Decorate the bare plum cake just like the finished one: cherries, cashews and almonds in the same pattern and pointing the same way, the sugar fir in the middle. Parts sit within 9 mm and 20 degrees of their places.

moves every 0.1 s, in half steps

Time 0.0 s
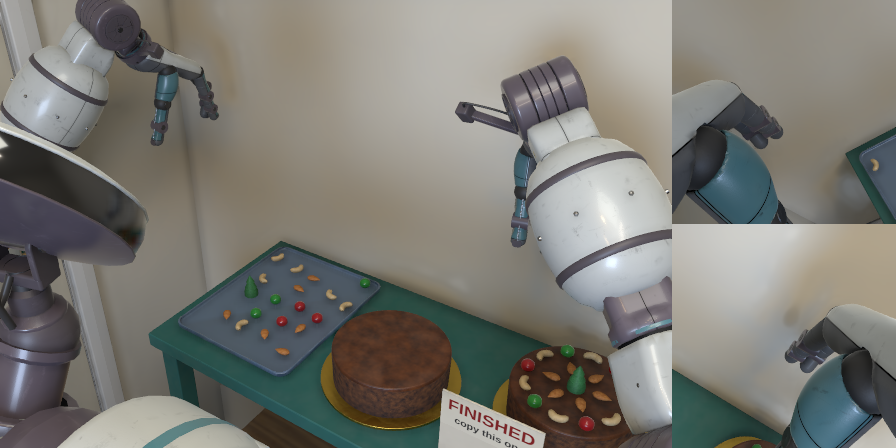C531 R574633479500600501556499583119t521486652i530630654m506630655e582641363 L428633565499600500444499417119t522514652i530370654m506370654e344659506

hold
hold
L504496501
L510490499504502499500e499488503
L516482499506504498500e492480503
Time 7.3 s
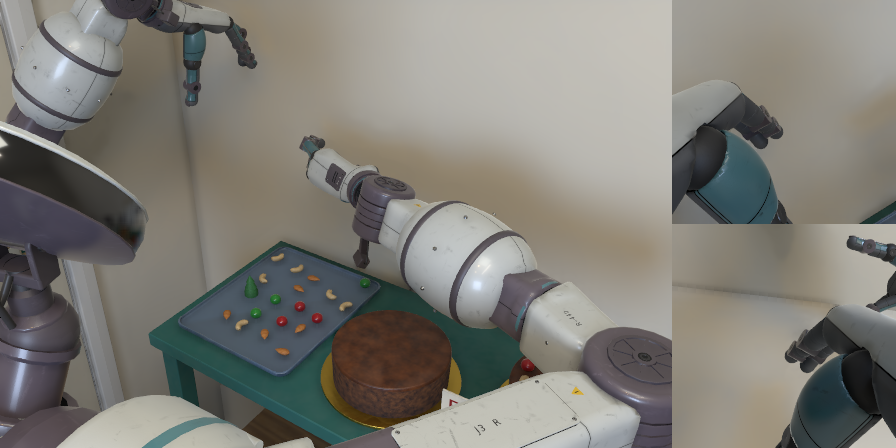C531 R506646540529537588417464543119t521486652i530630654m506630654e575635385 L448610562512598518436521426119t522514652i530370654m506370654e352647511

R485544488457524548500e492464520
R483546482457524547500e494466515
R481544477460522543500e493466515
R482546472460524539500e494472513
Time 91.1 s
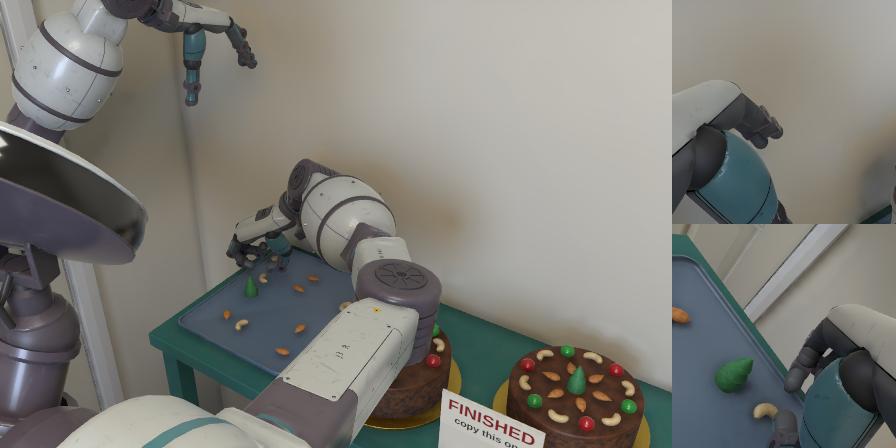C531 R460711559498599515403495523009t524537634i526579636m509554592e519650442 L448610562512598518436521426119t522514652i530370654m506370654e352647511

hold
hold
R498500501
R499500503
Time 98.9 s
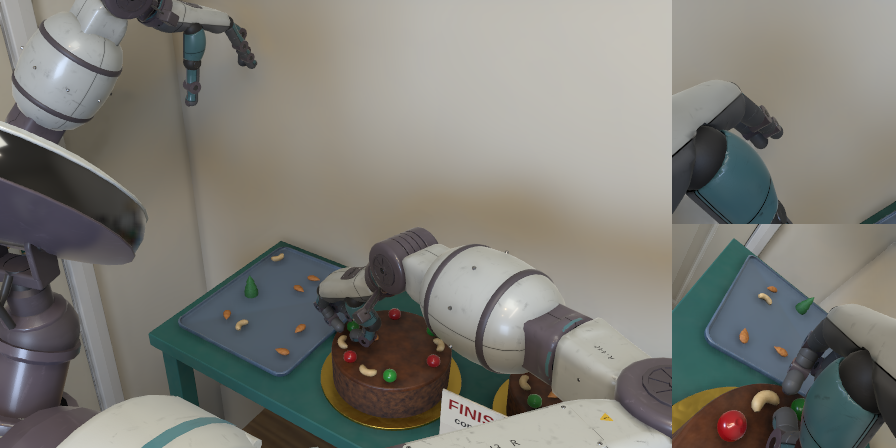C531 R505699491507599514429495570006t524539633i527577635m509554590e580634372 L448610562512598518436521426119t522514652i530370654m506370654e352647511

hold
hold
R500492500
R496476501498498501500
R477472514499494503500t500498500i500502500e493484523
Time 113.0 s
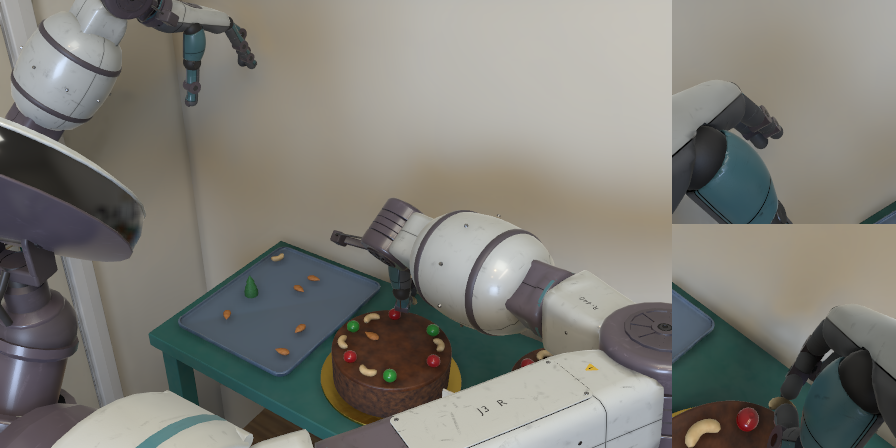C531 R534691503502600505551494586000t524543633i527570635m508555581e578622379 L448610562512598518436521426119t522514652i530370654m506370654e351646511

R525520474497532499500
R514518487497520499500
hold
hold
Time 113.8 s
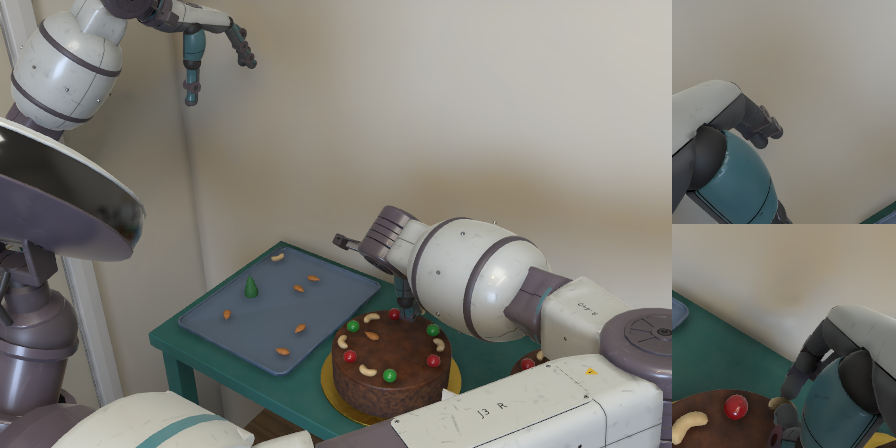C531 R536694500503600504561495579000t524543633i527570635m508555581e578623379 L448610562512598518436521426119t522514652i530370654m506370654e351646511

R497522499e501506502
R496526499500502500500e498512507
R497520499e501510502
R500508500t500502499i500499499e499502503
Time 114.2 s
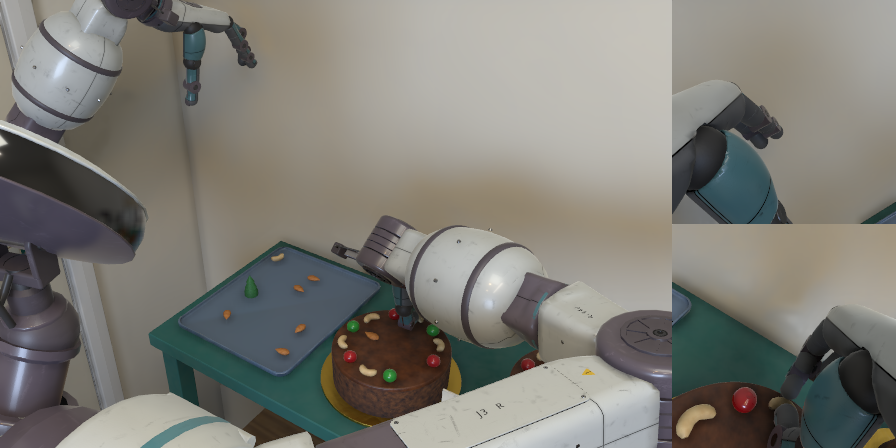C531 R536699500503600503562495578000t524543633i527570635m508555581e578624380 L448610562512598518436521426119t522514652i530370654m506370654e352647511

Rt500499500i500499500
Ri500501500
hold
Rt500498500i500502500m500500501
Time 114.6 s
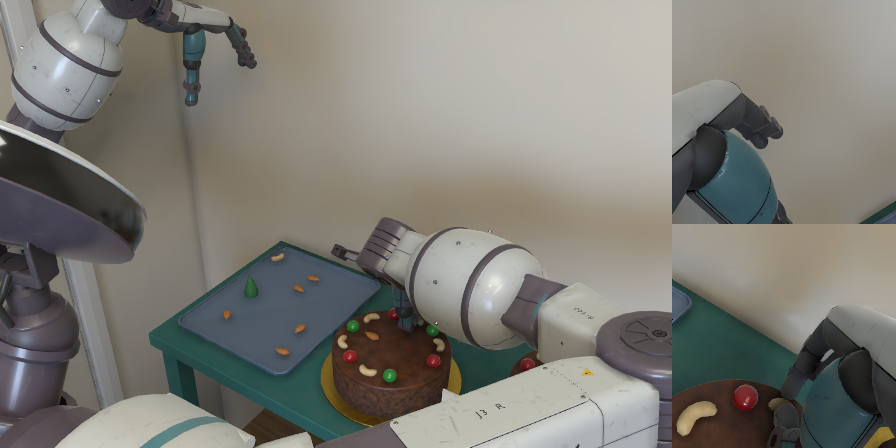C531 R536699500503600503562495578001t524542633i527571635m508555581e578625380 L448610562512598518436521426119t522514652i530370654m506370654e352647511

Rt500496500i499506500m500499506
Rt500497500m500500507
Rm500500508
Rm500500506
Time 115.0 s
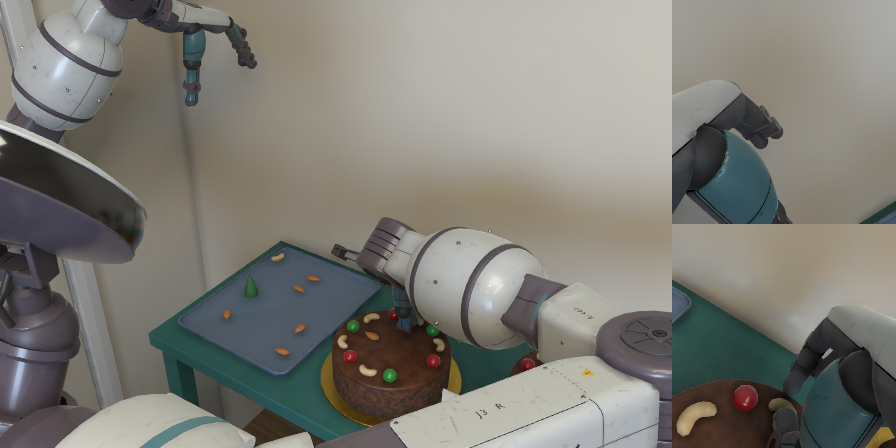C531 R536699500503600503562495578007t524539633i526577635m508555589e578625380 L448610562512598518436521426119t522514652i530370654m506370654e352647511

Rm500499504
R498492501m500500502
R499476503500498500500t500501500m500500502
R485468518500490500500t500499500i500502500
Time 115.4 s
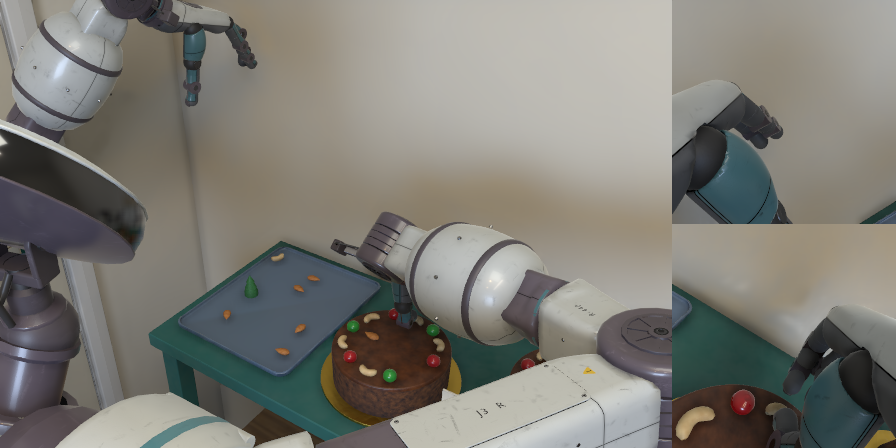C531 R536695500503600504561495579006t524539633i526577635m508554592e578624379 L448610562512598518436521426119t522514652i530370654m506370654e352647511

R464476542499478498500e484482535
R444490564499470496500e475488557
R437498576499468496500t500499500e468498568
R434508578499466498500e468504566
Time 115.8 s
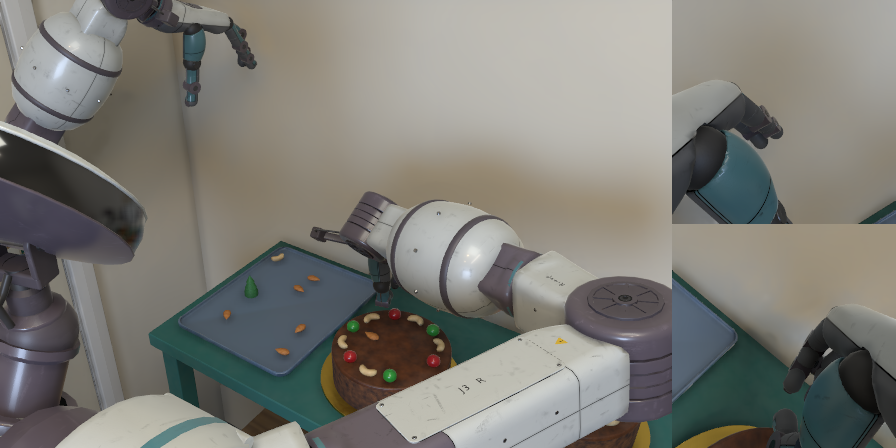C531 R524694514505600503542495591009t524538633i526579635m508554593e573622390 L448610562512598518436521426119t522514652i530370654m506370654e352647511

R435508577499466498500e465504565
R434514573499466496500e460510569
R435512575501466496500e459510565
R433516576501466497500e456512564
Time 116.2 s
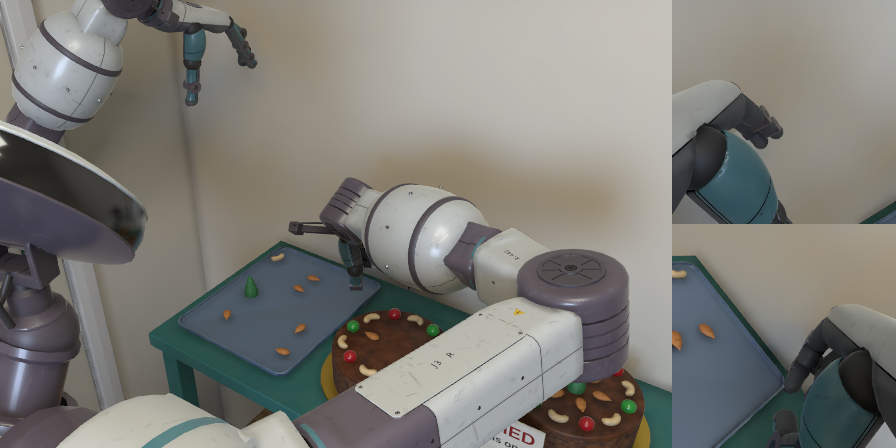C531 R510696530507600503517496598009t524538633i526579635m508554593e564623405 L448610562512598518436521426119t522514652i530370654m506370654e352647511

R435518577501466497500e454514562
R435520575501466497500e451516561
R435520575503466497500e449520560
R435520575503464497500e444522559
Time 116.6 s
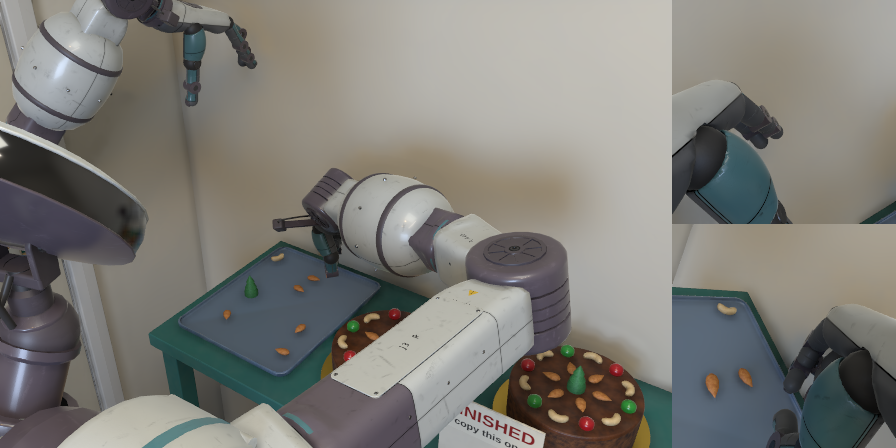C531 R495700547509599505491496600009t524538633i526579635m508554593e553625419 L448610562512598518436521426119t522514652i530370654m506370654e352647511

R435520575503464497500e440526559
R437520575503466497500e435530558
R437524575503466497500e429534558
R437526575503466497500e424540556
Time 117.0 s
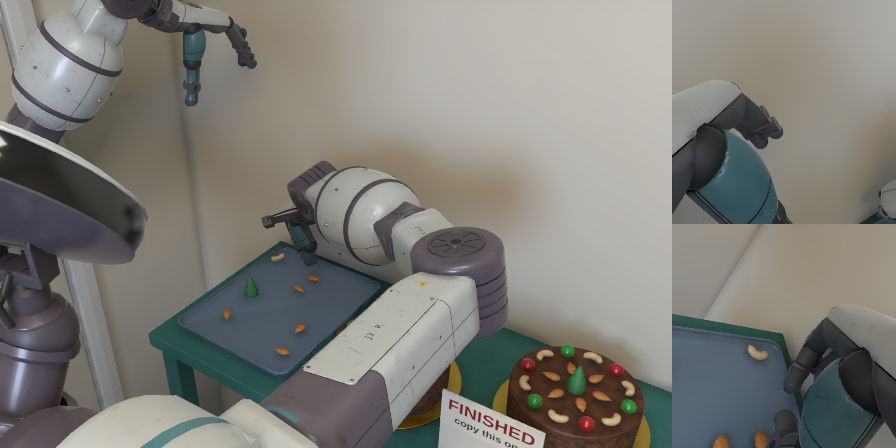C531 R481705563510599508466496594009t524538633i526579635m508554593e538631432 L448610562512598518436521426119t522514652i530370654m506370654e352647511

R437528575503466497500e415546554
R442528566503470497500
R455524553503476497500e424558537
R471520533504484499500e451552519
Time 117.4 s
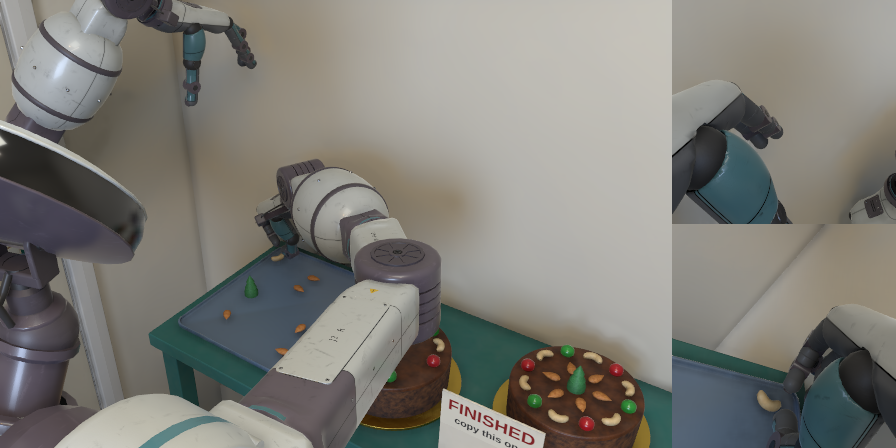C531 R470710576510599511447496585009t524538633i526579635m508554593e520642443 L448610562512598518436521426119t522514652i530370654m506370654e352647511

R489512512e480530509
R501502502502498499500e498508501
hold
hold
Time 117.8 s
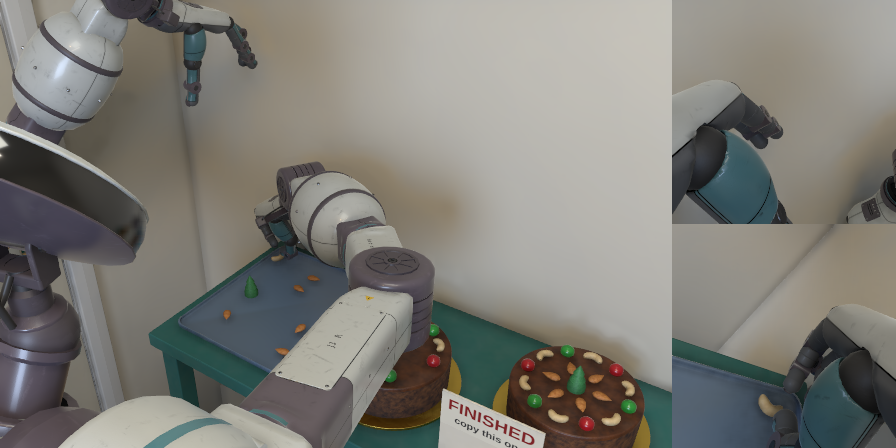C531 R470711577510599512445495584009t524538633i526579635m508554593e517646444 L448610561512598518436521426119t522514652i530370654m506370654e352647511

R501514496
R501528491
R504528492
R503516497
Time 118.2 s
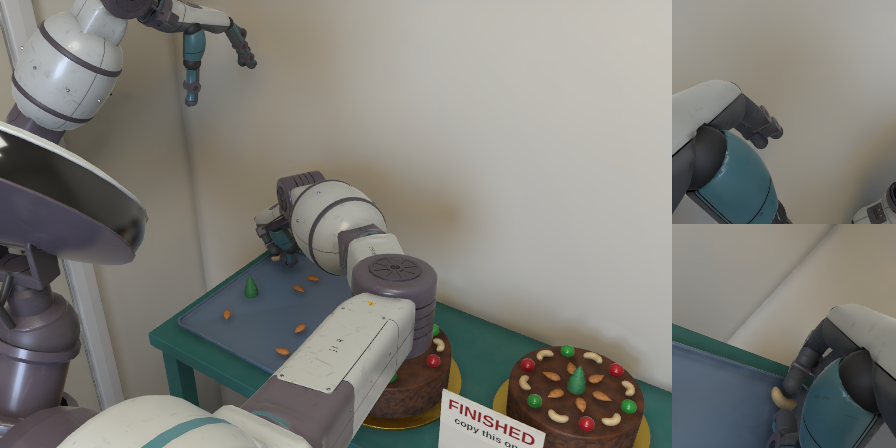C531 R470716576510599512445495584009t524538633i526579635m508554593e518648443 L448610562512598518436521426119t522514652i530370654m506370654e352647511

hold
hold
Rt500502500i500498500
Rt500505500i500495500
hold
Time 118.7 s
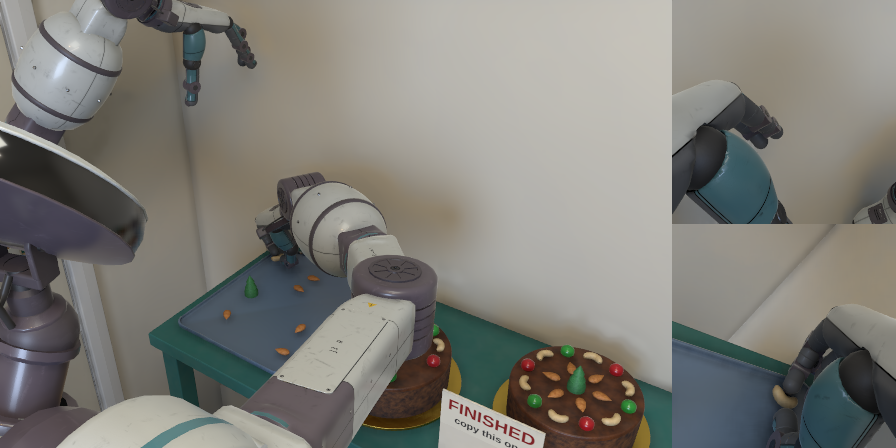C531 R470716575510599512445495584006t524539633i526577636m508554593e518648443 L448610562512598518436521426119t522514652i530370654m506370654e352647511

Rt500504500i501495500
Ri501495500
Rt500502500i501495500
Rt500503500i500495500
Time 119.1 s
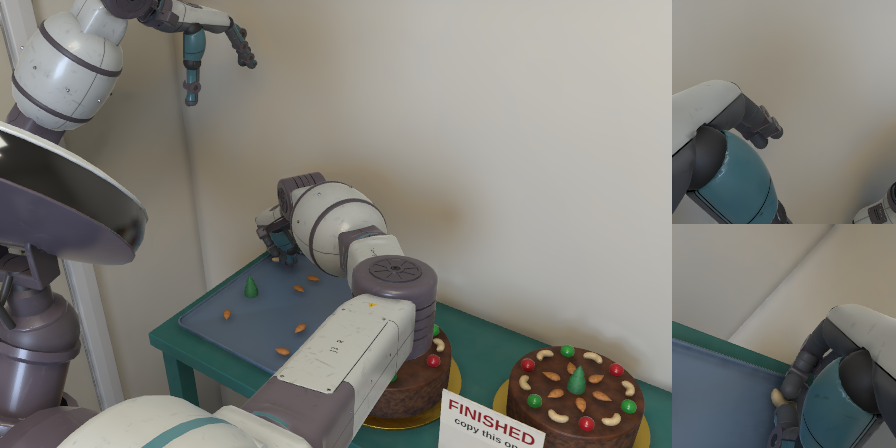C531 R470716575510599512445495584000t524543633i527571636m508554593e518648443 L448610562512598518436521426119t522514652i530370654m506370654e352647511

Rt500499500i500499500
Rt500501499i500498499m500500499
Rt501503498i501497497m500499496
hold
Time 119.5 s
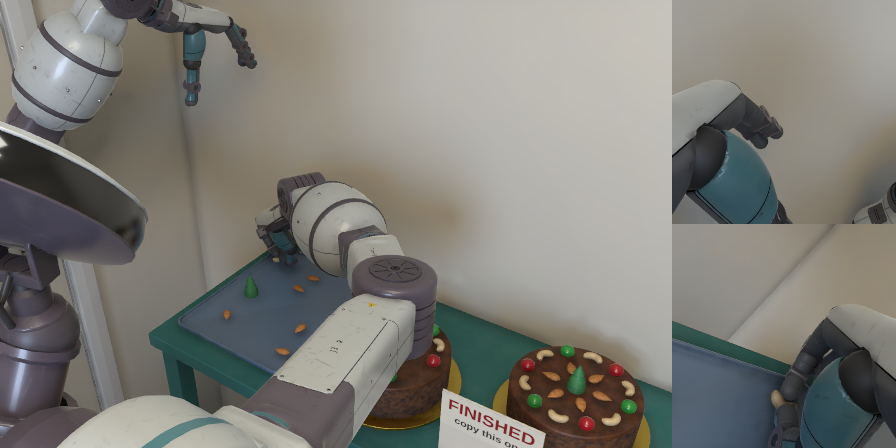C531 R470716575510599512445495584000t524543633i527570636m509554592e518648443 L448610562512598518436521426119t522514652i530370654m506370654e352647511

Rt501504498i501496498m500500496
Rm500500496
R500496500m500500496
R500490500m500500496
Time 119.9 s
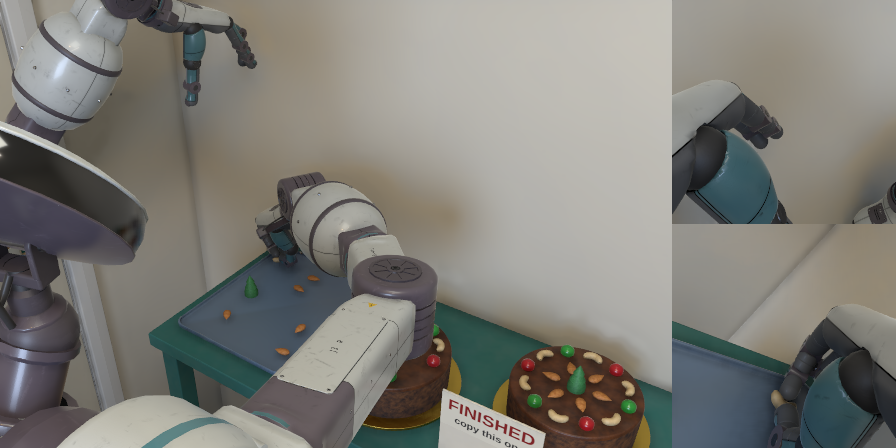C531 R470716575510599512445495584000t524543633i528570635m509554586e518648443 L448610562512598518436521426119t522514652i530370654m506370654e352647511

R501482497
R507478489m500500497
R519474468500502500500
R532472445500504500500m500501498e574470462
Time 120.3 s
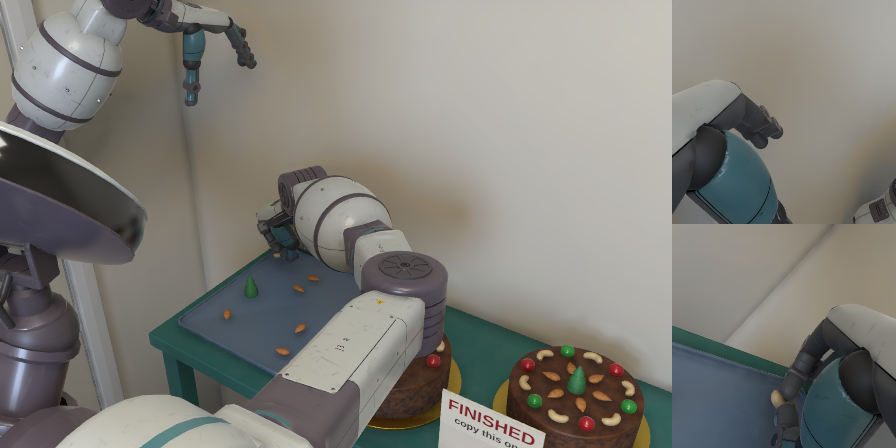C531 R472711572510599512446495584000t524543633i528570635m509554583e523646441 L448610562512598518436521426119t522514652i530370654m506370654e352647511

R544470426e591464446
R549468415501504502500e595468438
R550472411499504503500e592474430
R550474411498504501500e585476428
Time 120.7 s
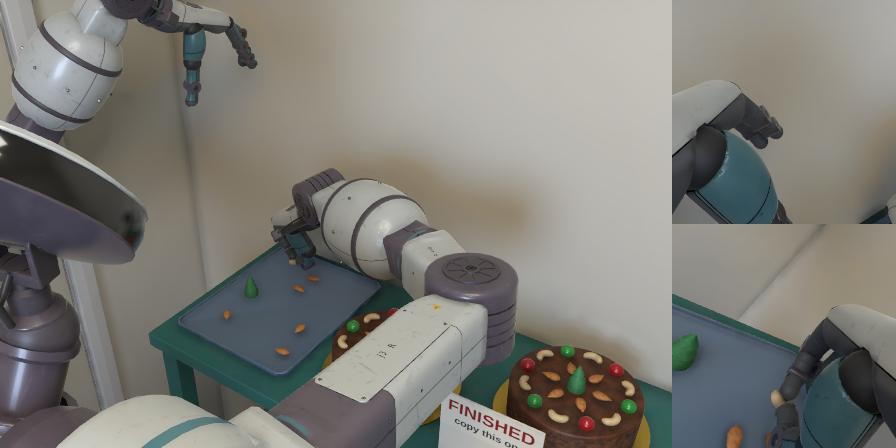C531 R482705555510599513449494586000t524543633i528570635m509555581e544639428 L448610562512598518436521426119t522514652i530370654m506370654e352647511

R550476411496504501500e575476430
R550476411496504501500e571478425
R552476410498504501500e568480422
R551480409498504501500e565484419
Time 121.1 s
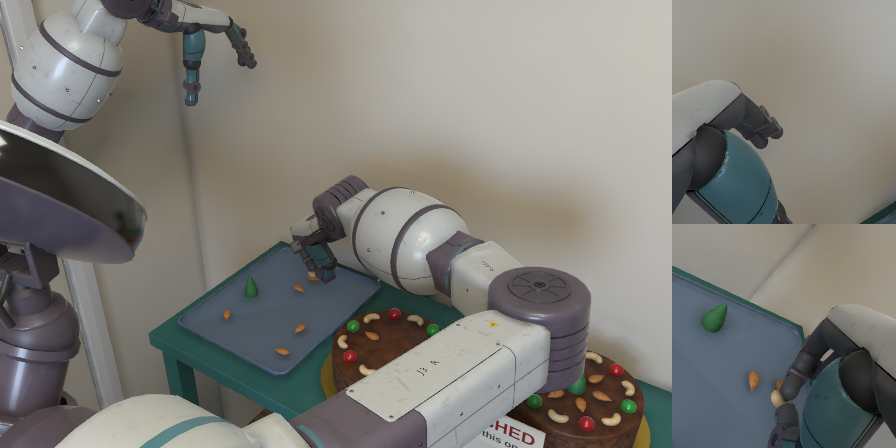C531 R492699536511599513451494587000t524543633i528570635m509555581e560634411 L448610562512598518436521426119t522514652i530370654m506370654e352647511

R551478409498504501500e560484416
R552480410498504501500e554484416
R552482410496504501500e552484410
R551484409496504501500e544486413
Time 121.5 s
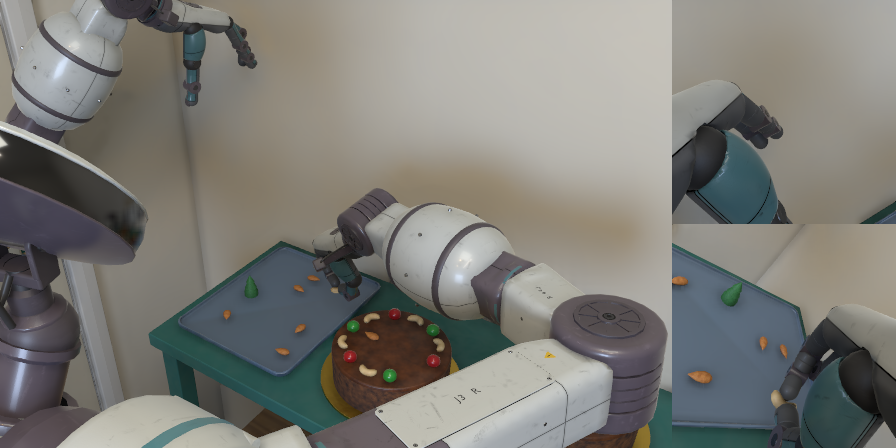C531 R503695517511599512454494589000t524543633i528570635m509555581e572631392 L448610562512598518436521426119t522514652i530370654m506370654e352647511

R552482410498504501500e542488407
R554482410498504501500e537490405
R553488408497504499500e534492402
R554486410497504499500e530490401
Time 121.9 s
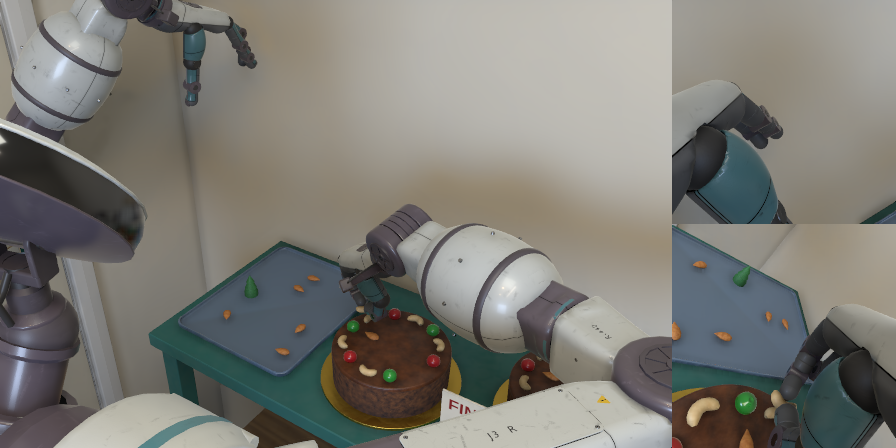C531 R513692500511599512457494590000t524543633i528570635m509555581e580628371 L448610562512598518436521426119t522514652i530370654m506370654e352647511

R551492409498504501500e524496399
R551492409498504501500e519496396
R553496408498504501500e513496396
R551504413498504501500e509502397
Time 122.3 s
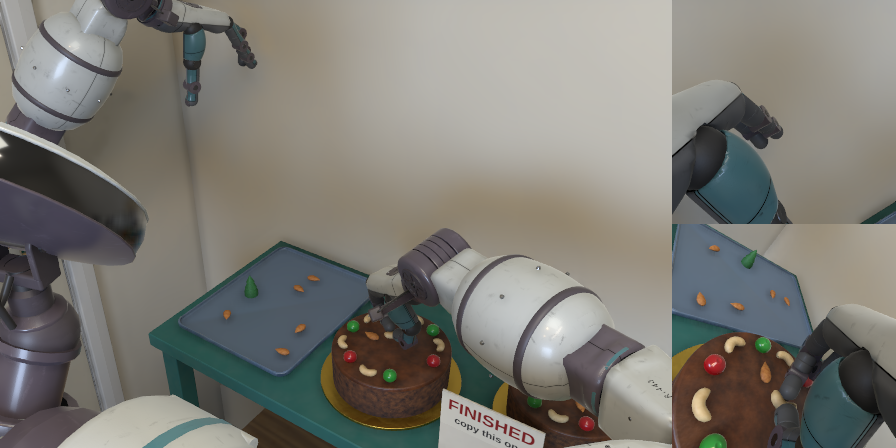C531 R526690477512599511460494591000t524543633i528570635m509555581e585628348 L448610562512598518436521426119t522514652i530370654m506370654e352647511

R542516431498504501500e504508418
R530526452498504501500e501512441
R515520476e498506475
hold
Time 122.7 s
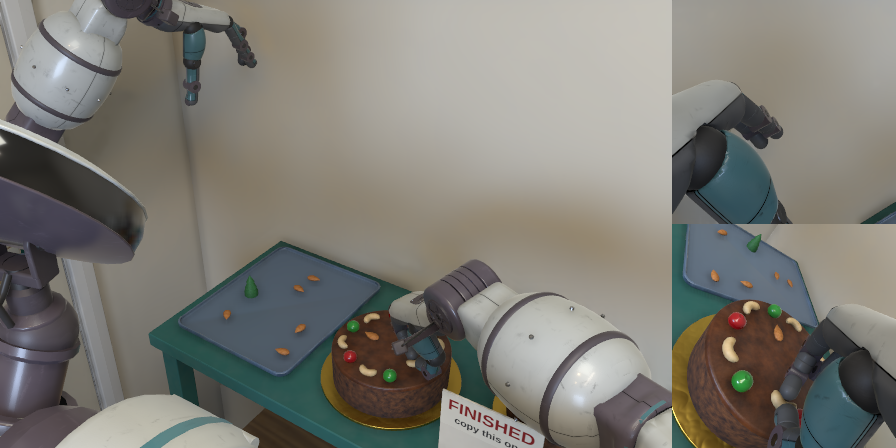C531 R532694466512599511462494592000t524543633i528570635m509555581e586629335 L448610561512598518436522426119t522514652i530370654m506370654e352647511

hold
hold
hold
hold
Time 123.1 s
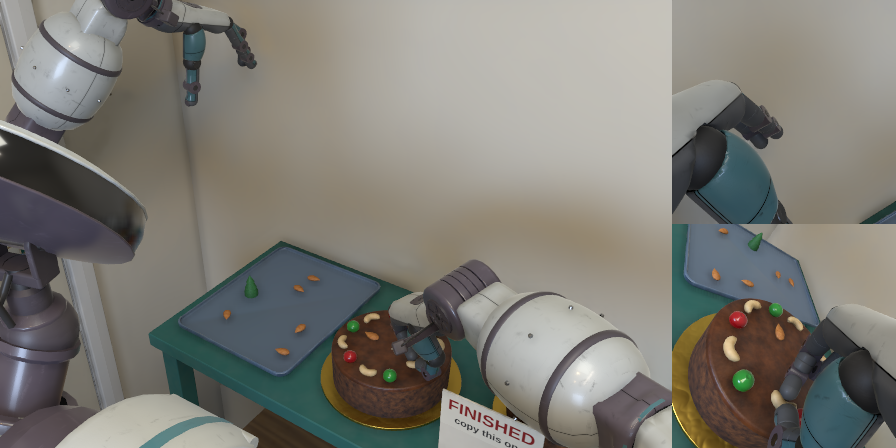C531 R532694466512599510462495592000t524543633i528570635m509555581e586629335 L448610562512598518436521426119t522514652i530370654m506370654e352647511

R499516498500494500500
R499528498500488500500
R500526500500490500500
R501514502t501503499i500498499m500500499
